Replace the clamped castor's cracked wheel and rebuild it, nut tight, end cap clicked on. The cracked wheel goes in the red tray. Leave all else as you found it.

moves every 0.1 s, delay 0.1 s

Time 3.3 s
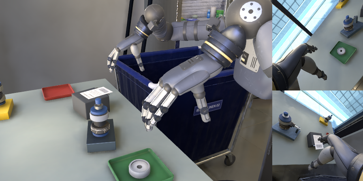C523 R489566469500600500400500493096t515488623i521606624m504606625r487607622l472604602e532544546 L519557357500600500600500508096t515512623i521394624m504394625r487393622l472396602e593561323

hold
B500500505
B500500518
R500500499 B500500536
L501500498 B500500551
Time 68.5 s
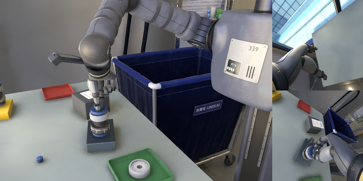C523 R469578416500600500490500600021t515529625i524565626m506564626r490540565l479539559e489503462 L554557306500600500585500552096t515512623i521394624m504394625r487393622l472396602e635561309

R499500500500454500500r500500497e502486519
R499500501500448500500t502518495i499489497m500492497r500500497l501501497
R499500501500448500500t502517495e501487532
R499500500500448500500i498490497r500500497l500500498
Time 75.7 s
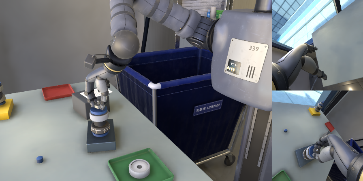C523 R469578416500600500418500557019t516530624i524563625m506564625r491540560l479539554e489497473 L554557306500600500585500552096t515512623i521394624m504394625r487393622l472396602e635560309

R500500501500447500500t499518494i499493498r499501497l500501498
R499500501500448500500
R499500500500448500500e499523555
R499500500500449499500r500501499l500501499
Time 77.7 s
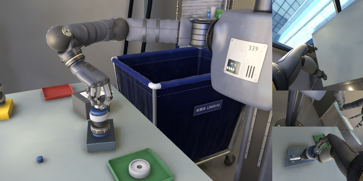C523 R469578417500600499595500470019t517530624i524563625m506564625r490543556l478542551e480532490 L554557306500600500585500552096t515512623i521394624m504394625r487393622l472396602e635560309

hold
hold
R501499498501503500500t498514496i499494498m500494498
R501499498501510500500t500505499i500498499m500498499
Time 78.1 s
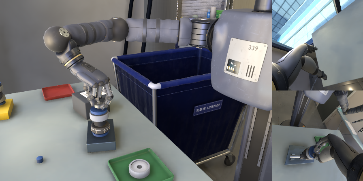C523 R469578417500600500596500471019t516530624i524563625m506564625r490543556l478542551e480532489 L554557306500600500585500552096t515512623i521394624m504394625r487393622l472396602e635560309

R501500498500528500500t501499500i500501500m500501500e503498525
R501500498500545500500t501498500i500502500m500502500
R501500500500553500500t500498500i500503500m500503500e511495548
R501500501500554500500m500502500
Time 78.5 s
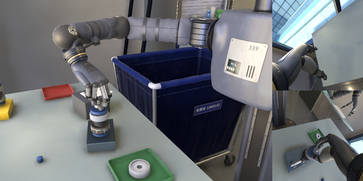C523 R469578416500600500572500431024t516527625i524565625m506566625r490543556l478542551e481532499 L554557306500600500585500552096t515512623i521394624m504394625r487393622l472396602e635560309

R501499500500551500500i500501500e514490539
R501499499499548500500e513484529
R501500499499544500500r500498502l500499502
R500500500499541500500
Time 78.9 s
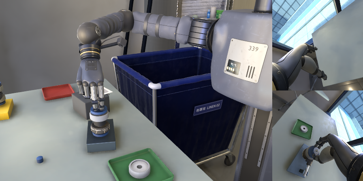C523 R469578416499600500507501400026t516526625i524567625m506567625r490543556l478542551e486527515 L554557306500600500585500552096t515512623i521394624m504394625r487393622l472396602e635561309

R500500500499540500500r500499502
R500500500500540500500t500501499e502485500
R500500499500540500500
R500499499500542500500i500501500r500500502l501498502e496484485
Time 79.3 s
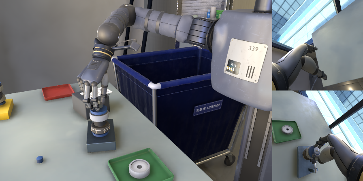C523 R469578417500600500445500416026t516526624i524567625m506567625r490541558l478541553e488521517 L554557306500600500585500552096t515512623i521394624m504394625r487393622l472396602e635560309

R500500500500546500500t499500500r500498503l501499504
R499499500500550500500r500498503l501499504
R499499499500553500500r500499503e489486453
R499500499500555500500l500500502
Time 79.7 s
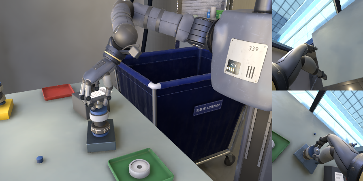C523 R469578417500600500407500463026t515526624i524568625m506567625r490539561l479540556e486517508 L554557306500600500585500552096t515512623i521394624m504394625r487393622l472396602e635561309

R500500499500555500500r500500502l500500502
R500500500501555500500r500500502e495495447
R500500500501555500500e501487447
R501501500501555499500r500501501e508478449
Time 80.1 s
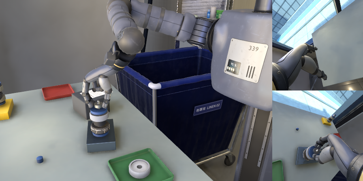C523 R469577416500600499409500540027t515526624i524568625m506567625r490540564l478539559e483513487 L554557306500600500585500552096t515512623i521394624m504394625r487393622l472396602e635560309

R501500500501555499500r500501501e512477453
R500499500501555500500e512483460
R500499500500555500500e509493468
R500500500500551500500r500500501l500500501e507497476
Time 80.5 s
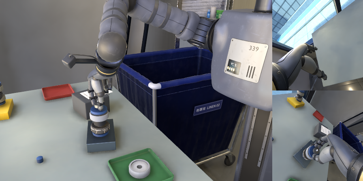C523 R469577416500600500476500597026t515526624i524568625m506567625r490540565l478540559e488504465 L554557306500600500585500552096t515512623i521394624m504394625r487393622l472396602e635560309

R500500500500532500500
hold
hold
R500500501
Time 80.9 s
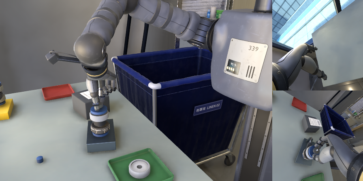C523 R469577416500600500504500600026t515526624i524568625m506567625r490540566l478540560e489504462 L554557306500600500585500552096t515512623i521394624m504394625r487393622l472396602e635560309

R500500501500500500500
hold
R500500500t500504500i500495500m500495500
R500500500500499500500
R500500500500498500500t500504500i500495500m500495500
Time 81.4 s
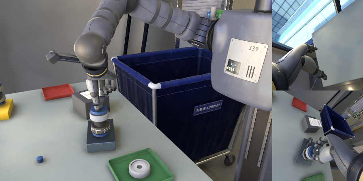C523 R469577416500600500504500600023t515527624i524565625m506565625r490540566l478540560e489504462 L554557306500600500585500552096t515512623i521394624m504394625r487393622l472396602e635560309

R500500500500496500500i499499499m500499499
R500500500500491500500t501510498i499496499m500496498r500500498l501500498e502495501
R500500500500484500500t501516495i498493498m500493497r500500497
R500500500500472500500t501517495i499492498l501500497
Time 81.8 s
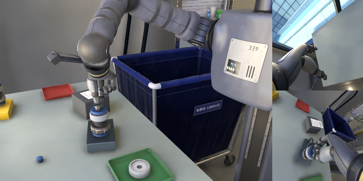C523 R469578416500600500494500600021t515529624i524565625m506564625r490540565l479540559e489503462 L554557306500600500585500552096t515512623i521394624m504394625r487393622l472396602e635560309

R499500500500459500500t501517495i499490497m500491497r500500497e502488516
R499500501500451500500r500500497l500500498
R499500501500448500500l500500498e501487529
R499500500500448500500r500500497l500500498
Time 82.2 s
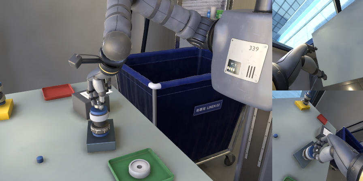C523 R469577416500600500430500572019t515529624i524564625m506563625r491540561l479540555e490498471 L554557306500600500585500552096t515512623i521394624m504394625r487393622l472396602e635560309

R500500500500448499500
R500500500500448499500i498492498r500501497l500501498e494511550
R499500500500448500500
R499500500500447500500
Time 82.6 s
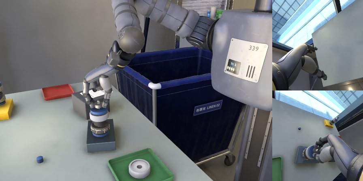C523 R469577417500600500400500503019t515529624i524564625m506563625r491541558l479540553e488500491 L554557306500600500585500552096t515512623i521394624m504394625r487393622l472396602e635560309

R500500499500447500500m499493497r499501498l500501498
R500501499499450500500e503527549
R500501500499453500500
R500500500500456500500r500502499
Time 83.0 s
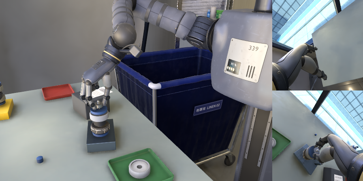C523 R469577417500600500424500435019t515529624i524564625m505563625r490542556l478541551e489510511 L554557306500600500585500552096t515512623i521394624m504394625r487393622l472396602e635560309

R500500499500459500500
R500500499500462500500
R500500499500463500500t500513496i499494498m501496498
R500500499500462500500e494528502
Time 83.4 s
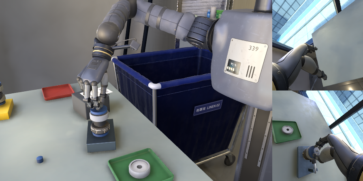C523 R469577417500600500464500407019t515529624i524564625m505563625r490543556l478542551e490514517 L554557306500600500585500552096t515512623i521394624m504394625r487393622l472396602e635560309

R500500499500461500500e490538496
R500500500500457500500t500516495i499494498m500495498e488537487
R500500500500452500500t501518495i499493498m500494498
R500500499500448500500i499491498
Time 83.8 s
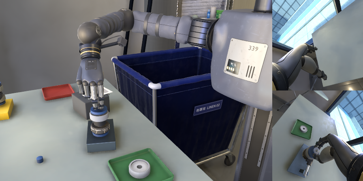C523 R469577417500600500523500403020t515529624i524564625m506563625r490543556l478542551e486526515 L554557306500600500585500552096t515512623i521394624m504394625r487393622l472396602e635560309

R500500499500446500500t500517495m500493498
R501500499501446500500e487503451
R501500499501447500500
R501500499501458500500
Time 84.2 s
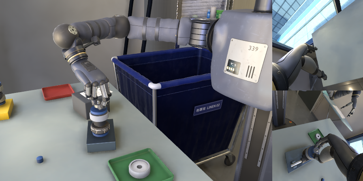C523 R469577417500600499589500454019t516529624i524564626m507563625r490543556l478542551e480531494 L554557306500600500585500552096t515512623i521394624m504394625r487393622l472396602e635560309

R501500499501478500500
R500500500
hold
hold
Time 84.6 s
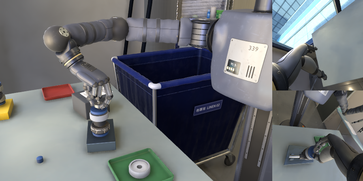C523 R469577417500600499596499472019t516529624i524564626m507563625r490543556l478542551e480532489 L554557306500600500585500552096t515512623i521394624m504394625r487393622l472396602e635560309

R500500500501504500500t499509498i499495499m500497499
R500500500501510500500t501500500i500500501m500499500
R501500500501525500500t500499500i500502500m500501500e503497523
R501501500500539501500t500498500i500503500m500503500
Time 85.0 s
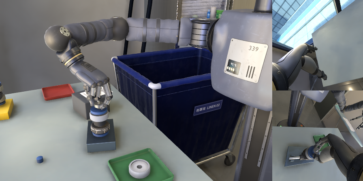C523 R469577416500600500589500455022t516527625i524565626m507563626r490543556l478542551e480532493 L554557306500600500585500552096t515512623i521394624m504394625r487393622l472396602e635560309

R501500501500546501500t500498500
R501500501500548500500i500502500e511494541
R500500501499548500500m500501500
R500500500499548500500t500501500m500502500r500498504l500500502
